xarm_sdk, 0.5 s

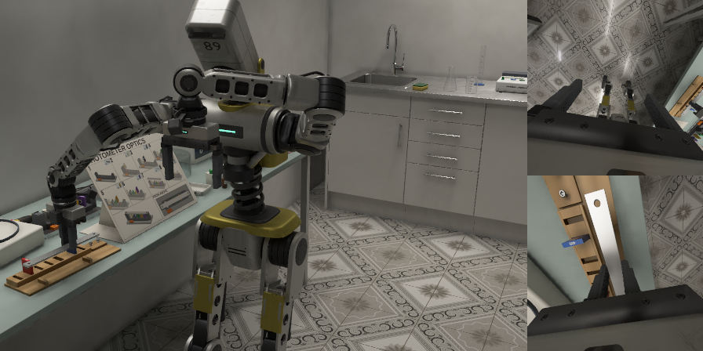R 303 -411 888, 0 -1 -100, 9 100 -1, 23. L 449 126 1216, 0 0 -100, 0 -100 0, 110. Base. Camera 1479 832 1639, -84 -44 -32, -46 89 0
right.set_servo_cartesian([303.0, -410.5, 887.7, -179.6, 0.3, 174.8])
right.set_gripper_position(177)
left.set_servo_cartesian([448.7, 125.7, 1215.6, -180.0, 0.0, 0.1])
left.set_gripper_position(850)
base.move(0.0, 0.0, 0.0)

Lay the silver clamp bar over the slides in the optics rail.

right.set_servo_cartesian([279.6, -488.5, 983.0, -177.4, 0.7, 175.9])
right.set_gripper_position(102)
left.set_servo_cartesian([448.5, 126.0, 1215.6, -180.0, 0.0, 0.1])
base.move(0.1, 0.0, 0.0)
